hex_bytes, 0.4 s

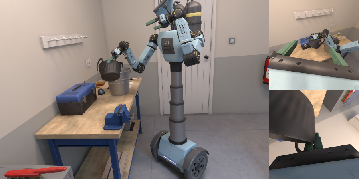R -242 222 1512, -68 59 -44, 23 -39 -89, 9. L 125 -29 1364, -85 27 45, 51 26 82, 110. Camera 1506, -3 30 95, 100 9 0

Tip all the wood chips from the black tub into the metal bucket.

6FF62C66789A756951FFF800800800800800800000
